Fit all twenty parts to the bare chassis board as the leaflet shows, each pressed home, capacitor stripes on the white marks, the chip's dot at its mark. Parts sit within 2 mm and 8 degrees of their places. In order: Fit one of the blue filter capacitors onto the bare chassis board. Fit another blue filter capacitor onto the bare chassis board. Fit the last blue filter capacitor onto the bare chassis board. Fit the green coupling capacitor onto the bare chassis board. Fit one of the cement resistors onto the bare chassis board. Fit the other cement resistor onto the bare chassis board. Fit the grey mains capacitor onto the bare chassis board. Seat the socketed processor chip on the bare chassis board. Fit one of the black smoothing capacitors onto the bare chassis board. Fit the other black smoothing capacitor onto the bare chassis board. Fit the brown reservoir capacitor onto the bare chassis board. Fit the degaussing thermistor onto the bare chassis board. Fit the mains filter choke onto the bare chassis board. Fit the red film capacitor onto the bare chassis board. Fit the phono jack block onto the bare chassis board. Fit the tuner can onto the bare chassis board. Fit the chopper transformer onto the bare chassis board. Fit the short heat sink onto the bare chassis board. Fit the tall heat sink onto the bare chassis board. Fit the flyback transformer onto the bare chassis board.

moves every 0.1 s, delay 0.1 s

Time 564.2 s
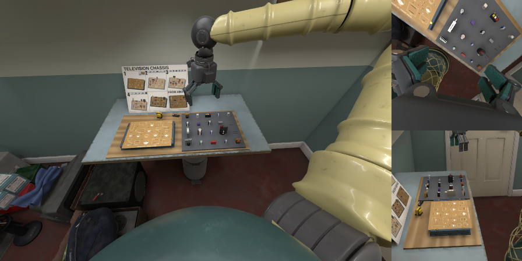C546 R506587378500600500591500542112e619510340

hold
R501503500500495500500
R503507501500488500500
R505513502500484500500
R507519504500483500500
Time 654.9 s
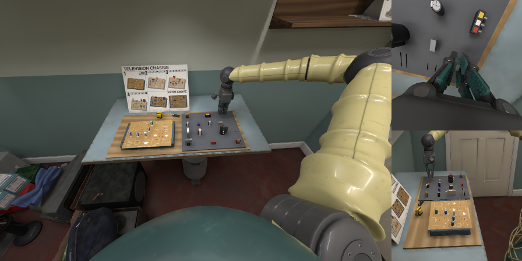C546 R539642426501600500492500600009e628546352

R451495480e473487516
R450495480e471487516
R450494480e468487516
R450494480e467486515
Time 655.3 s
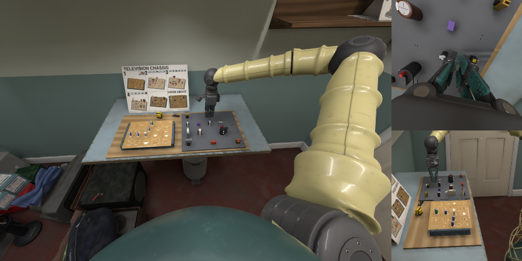C546 R518640417501600500492500600009e616541360

R450495480e465487515
R450495480e464489515
R450495480e462488514
R451495480e461487512
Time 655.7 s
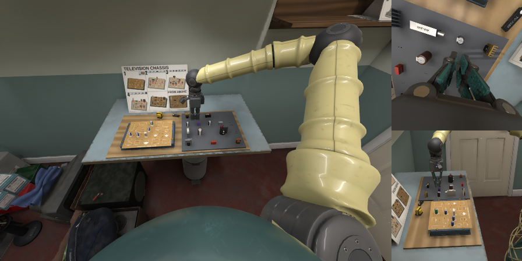C546 R496638409500600500492500600009e601535366

R451495480e459491512
R450494480e459492511
R450495481e457492510
R451496481e457493508
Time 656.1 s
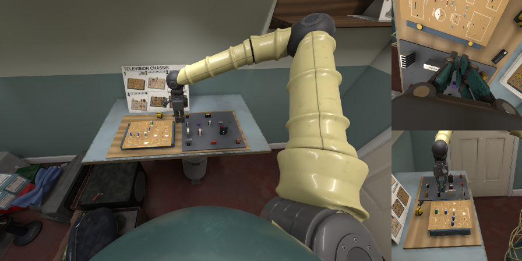C546 R474636401500600500492500600009e583530372

R457504482e460497507
R465511486e466502507
R480515492e479506506
R493514497
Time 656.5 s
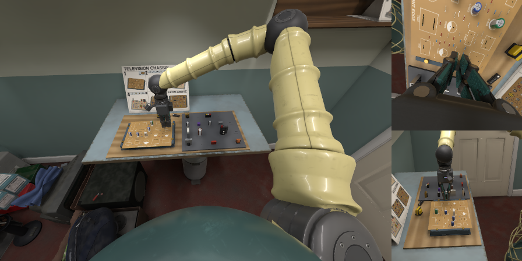C546 R457640394501600500492500600009e564529376

R500508500
R500502500500501500500
hold
hold
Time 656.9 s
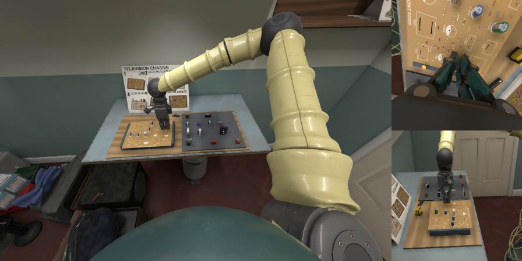C546 R456642394500600500493500600009e563530376

hold
hold
R501500500
R501500500
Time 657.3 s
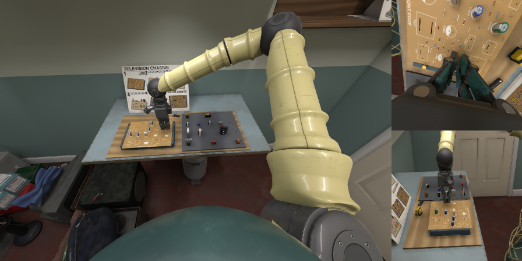C546 R457642394500600500493500600009e563530376

R501500500
hold
hold
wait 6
R500502499
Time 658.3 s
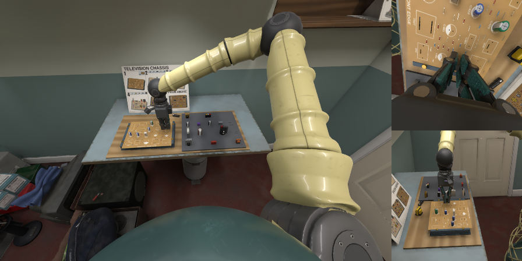C546 R457642394500600500493500600009e563530376

R501505498500499500500
R501506499
R500506500
R499505500
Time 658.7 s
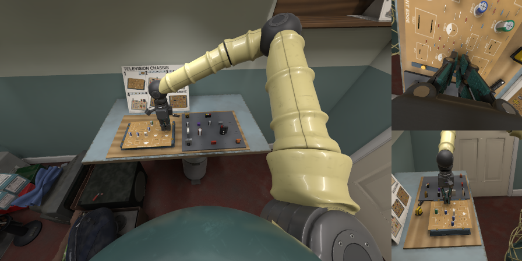C546 R457644394500600500492500600009e563530377

R499506499
hold
hold
R500503499
R499501499
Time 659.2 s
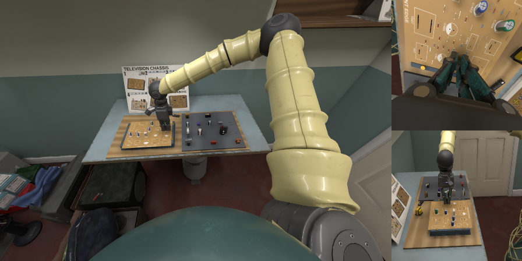C546 R457644394500600500492500600009e562530377

hold
R498501499
R499500499
R500499499
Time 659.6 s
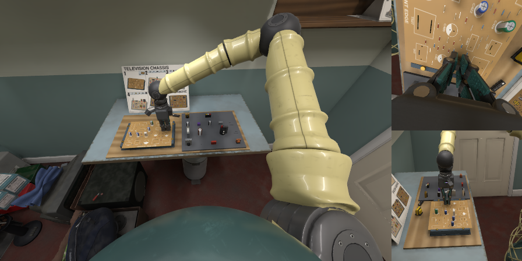C546 R457644394500600500492500600009e562530377

R501499499
hold
R501499500
hold
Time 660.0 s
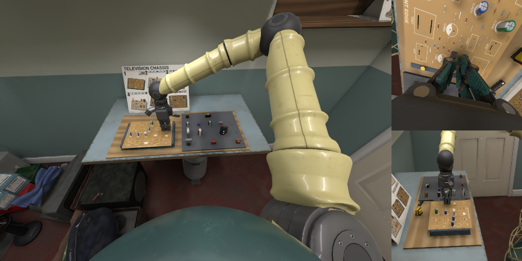C546 R457644394500600500492500600009e563530377

R500500501
Re501503501
R499499501
hold
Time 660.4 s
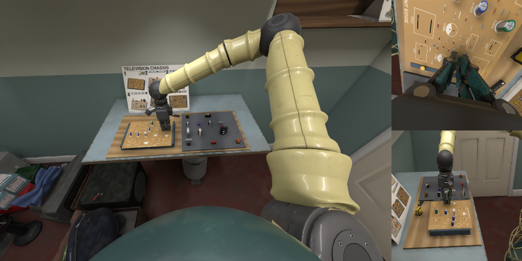C546 R457644394500600500492500600009e563531377

R499500500
R499500499
R500502499
R501503500
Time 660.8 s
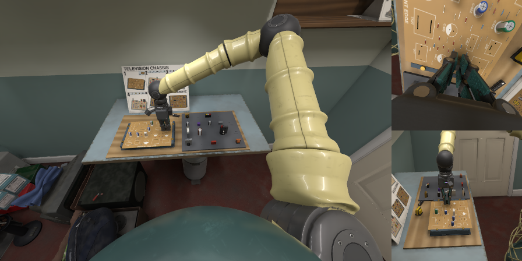C546 R457644394500600500492500600009e562531377

hold
R500501500
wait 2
R500505500
R500508500
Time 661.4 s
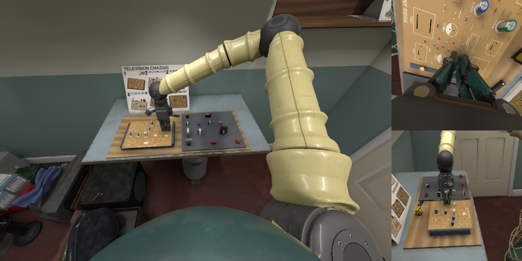C546 R457645394500600500492500600009e562531377

R500511500
R500512500
R500512500
hold
R500508500
R500503500
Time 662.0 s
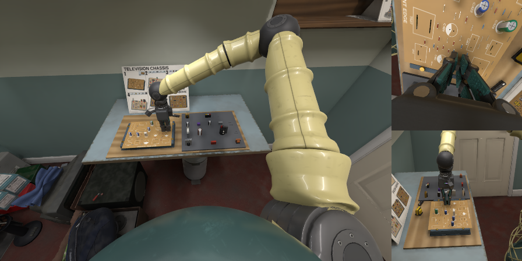C546 R457645395500600500492500600009e562531378

R500500500
R500497500e502500500
Re502502501
hold
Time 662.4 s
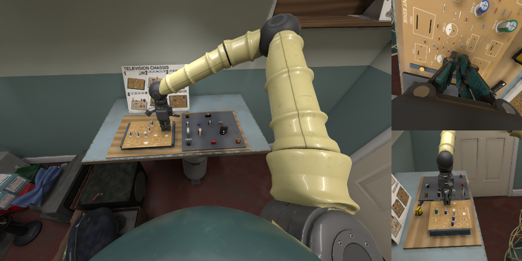C546 R457645394500600500492500600009e563531377

hold
R500498500
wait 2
R500498500500500500511
hold
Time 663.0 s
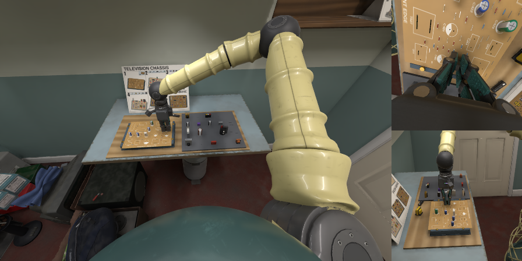C546 R457645394500600500492500600009e563532377

hold
hold
hold
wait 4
R499500499
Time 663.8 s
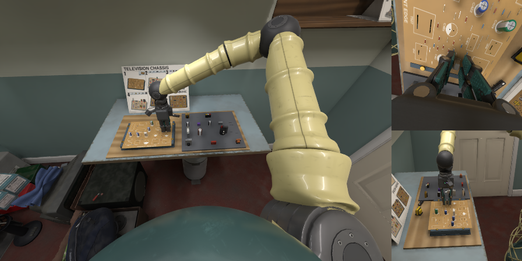C546 R457645394500600500492500600020e563532377

hold
hold
hold
R500489500
R502477500
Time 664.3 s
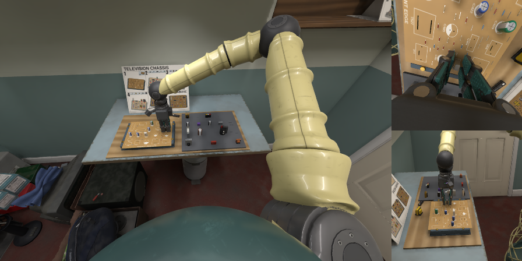C546 R457645394500600500492500600020e563532377

R514469502
R529470506e535490489
R541480510e544498490
R547494511500500500510e546504490
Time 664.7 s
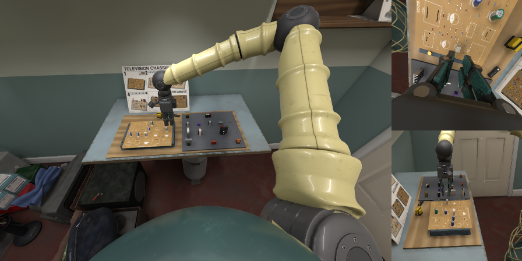C546 R468632396500600500492500600020e576527372

R549502512e545506489
R549505510e544509488
R549504511e543511487
R549505511e543512486
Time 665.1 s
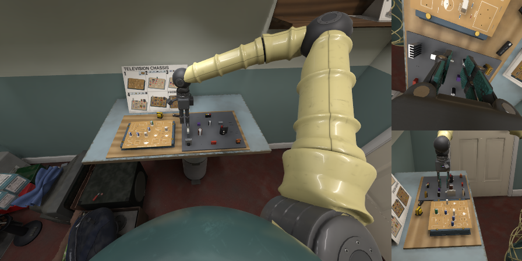C546 R487633400499600500492500600030e591529368

R549506511e541513485
R549505511e540513483
R550505511e539515482
R549505511e538516481
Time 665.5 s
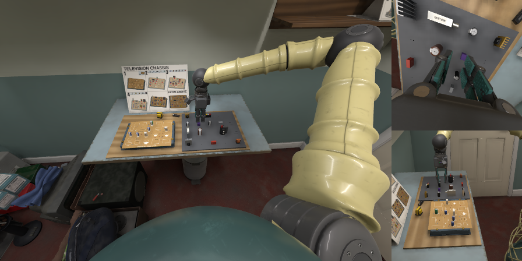C546 R511636406499600500492500600030e615536359

R549505511e537517480
R548506511e535518480
R544507510e529517482
R536508508e523515485
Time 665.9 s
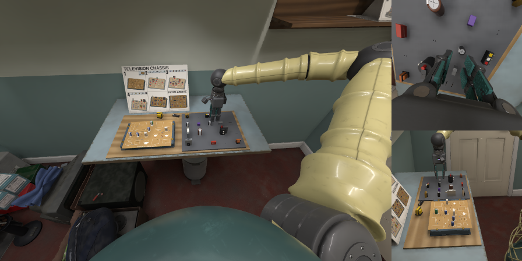C546 R530638410499600500492500600030e627543352

R522510505e513511492
R509510503
R502507501
hold
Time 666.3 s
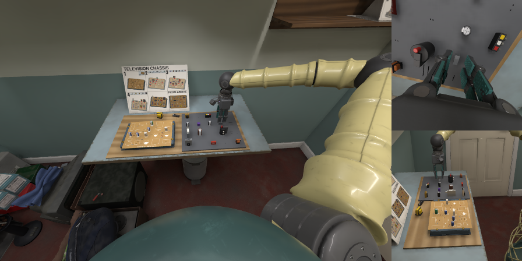C546 R538643412500600500492500600030e634548348

hold
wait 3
R499499499
hold
R499499500
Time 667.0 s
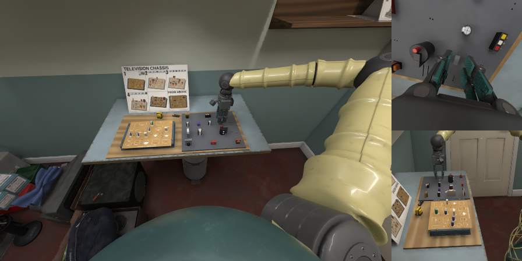C546 R538643412500600500492500600030e634548348

R499499500
hold
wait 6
R500509499500501500496
R501518499
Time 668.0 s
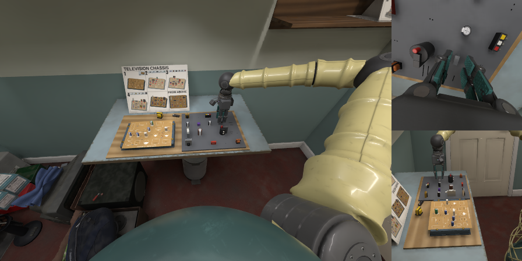C546 R538643412500600500492500600030e633548348

R501519499
R500513500
R499506499
R499502499
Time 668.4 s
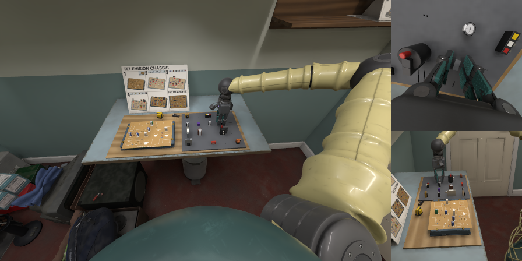C546 R538650411500600500493500600026e632549349

hold
hold
R500499500500500500474
hold
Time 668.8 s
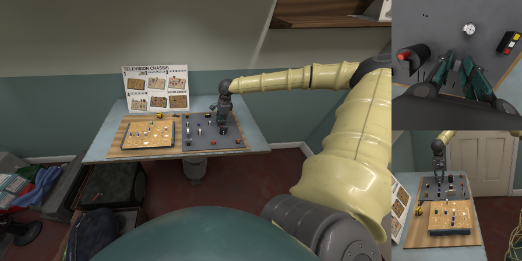C546 R539650411500600500493500600025e632549350

hold
hold
hold
R499498499
R499497499
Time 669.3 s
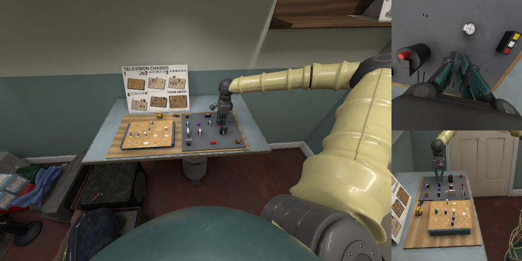C546 R538650411500600500493500600011e632549350

R499494500
R500492500
hold
hold
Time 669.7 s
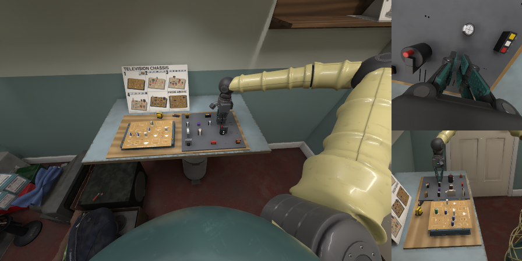C546 R539648411500600500493500600011e633548349

R499499500
hold
R499497499
R498488498e502500498
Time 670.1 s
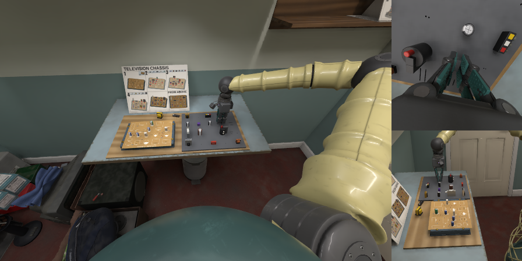C546 R538648411500600500493500600011e633548349

R493477497e500495498
R480471493e492487503
R465472488e481481510
R455482485e471479517
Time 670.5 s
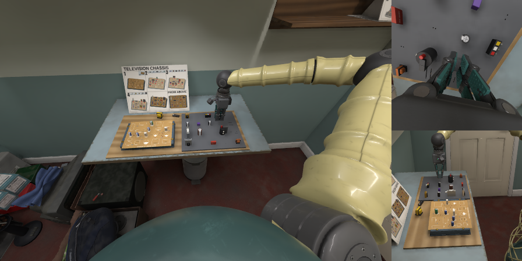C546 R532638409500600500493500600011e632546349

R450492483e466480520
R449497483e462481521
R449500483e460484521
R448500482e458486520
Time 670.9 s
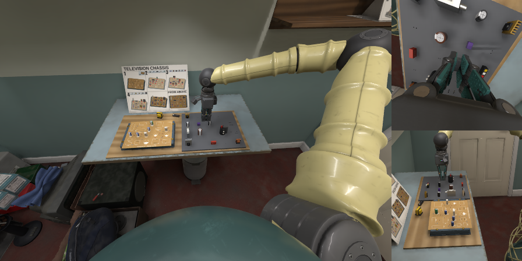C546 R511635403500600500493500600011e617536357

R448500482e457487519
R448500482e456489518
R449500483e454490517
R449500483e453491515
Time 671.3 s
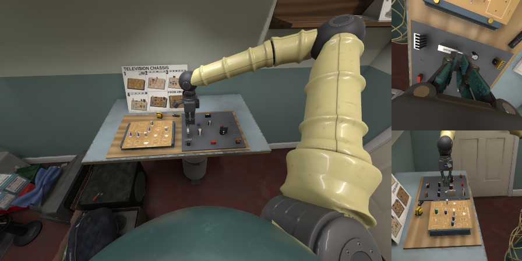C546 R489635395500600500493500600011e598530366

R448500483e452492513
R448500482e451494512
R449500483e451494510
R449500483e451495508
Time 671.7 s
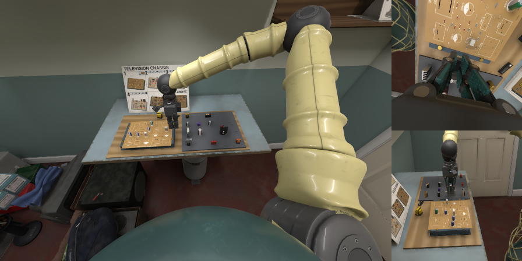C546 R467635388500600500493500600011e577526372

R449500483e450497506
R448499483e450499505
R448500483500500500500e450500503
R449500482e450501501
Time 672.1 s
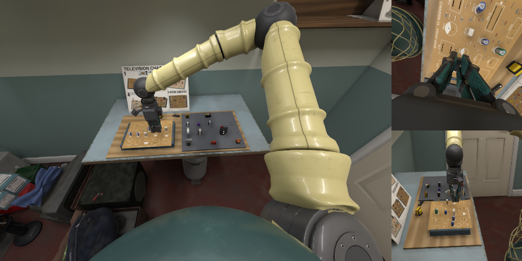C546 R444635381500600500493500600011e555524375

R449500482e452501499
R449500483e452502498
R450502484e453504496
R456508485e458509497
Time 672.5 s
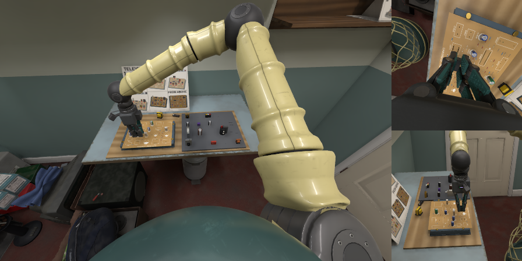C546 R420635373501600500493500600011e528525374

R464514488
R479516493
R493515497
R500509500500500501500
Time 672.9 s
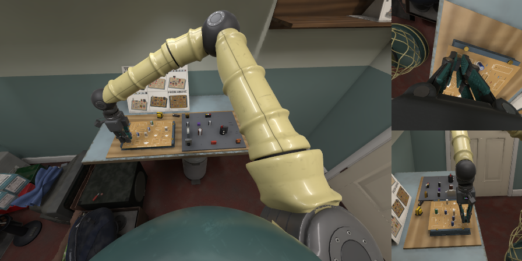C546 R409641370501600500493500600011e517529374

hold
hold
hold
hold
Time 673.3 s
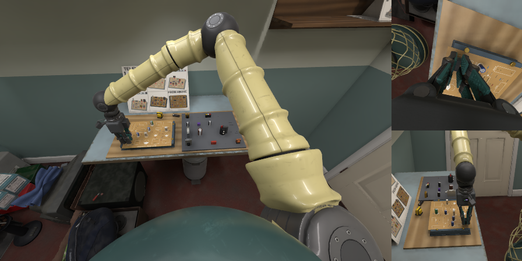C546 R409642370500600500493500600011e517530374

hold
R501500501
hold
R501500500
hold
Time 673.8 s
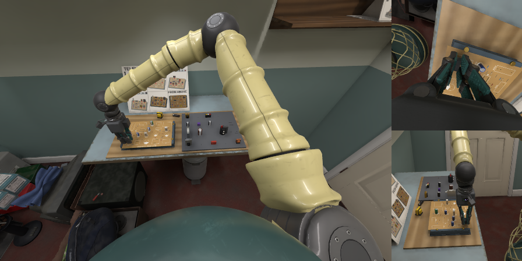C546 R410642370500600500493500600011e517530374

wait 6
R499502500
R498505500
R499506500
R499505500
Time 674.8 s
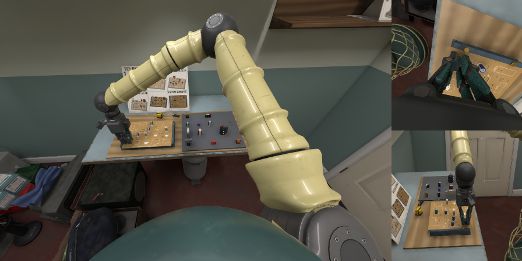C546 R409643370500600500493500600011e516531374

R500505500
R500506500
R499506500
hold
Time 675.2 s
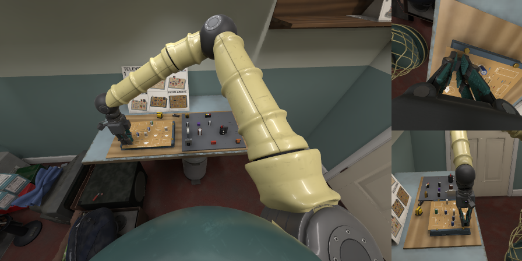C546 R409645370500600500493500600011e516531374

hold
R500506500
R500508500
R500511500e499508503
R500513500
hold
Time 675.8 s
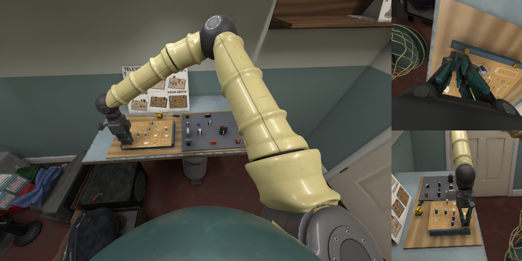C546 R409645371500600500493500600011e516532375

hold
R500508500
R500503500
R500500500
R499498500
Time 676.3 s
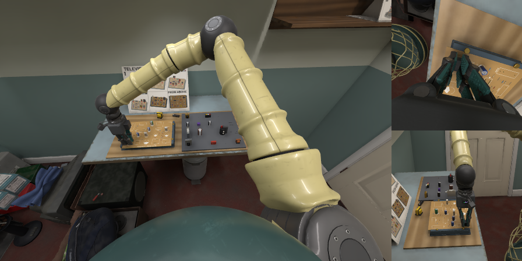C546 R410645370500600500493500600011e516531375

R499497500
hold
hold
R500498500
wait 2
R500498500500500500511
hold
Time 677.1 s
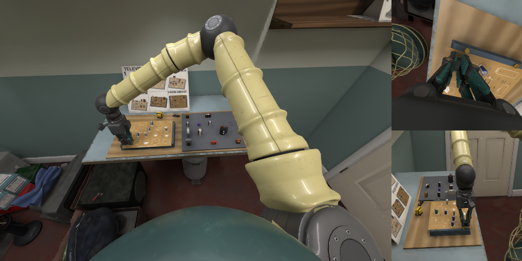C546 R410645370500600500493500600011e516531374

R500499500
hold
hold
hold
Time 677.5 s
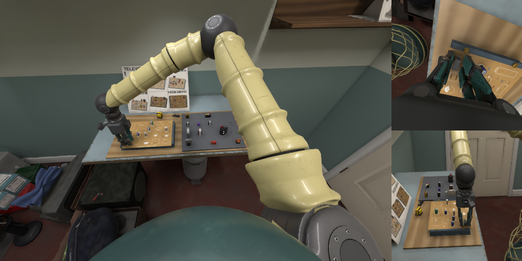C546 R410645370500600500493500600022e516531374

hold
hold
hold
R499500499
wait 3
R500489500e504497500
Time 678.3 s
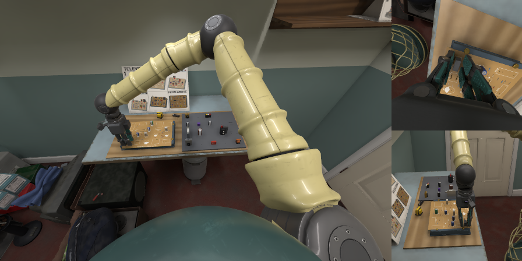C546 R409645370500600500493500600022e516531374

R502478502e509492499
R512472513500502500500e520487499
R523474525500504500500e530488501
R530484534500504500500e535496505
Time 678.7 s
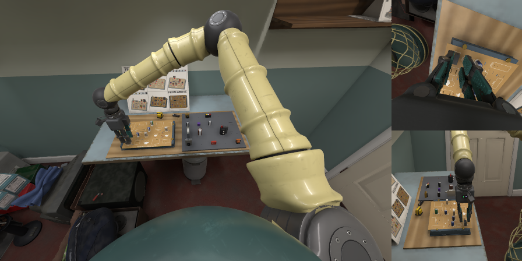C546 R412637372500600500494500600022e521528374

R533496538500504500513
R534503539500504500500
R533504538500504500500e531507506
R533504537500504499500e529509506
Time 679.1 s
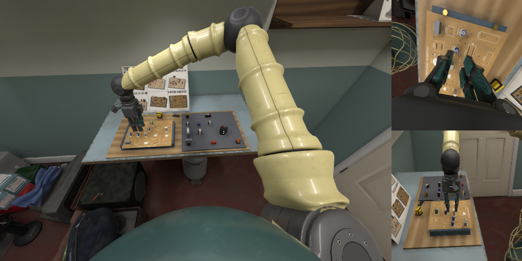C546 R425634388499600500500500600034e535527376

R534506538500504499500e528508504
R533506538500505500500e527507503
R533505537500505500500e525508503
R533504537500504500500e525507502
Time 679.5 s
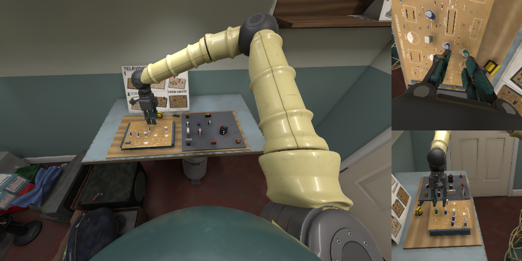C546 R440636404500600500506500600035e548531378

R533505538501504500500e524509502
R533505538501504500500e522509502
R533505537500504499500e520509501
R530506533500504499500e516509501
